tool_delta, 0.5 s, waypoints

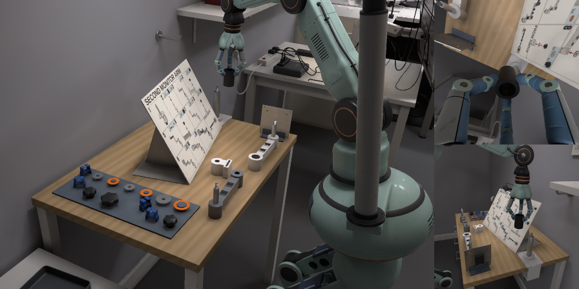R 71 520 1525, 0 100 -1, -87 0 50, 35, tips 0 -24 146, 23 13 146, -23 13 146. Base. Camera 1529, 2 48 88, 100 -5 0

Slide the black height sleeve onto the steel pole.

R480561512499500512485t500514494i482489491m517489491 B500500500
